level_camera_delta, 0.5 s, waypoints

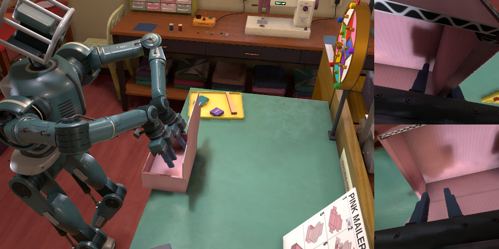R -59 880 956, 38 92 -8, 20 1 98, 30. L -9 960 1149, 50 87 -7, 21 -4 98, 30. Base. Camera 1848, 0 60 80, 100 1 0

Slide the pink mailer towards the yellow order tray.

R500501500 L497495501498499498500 B500500500
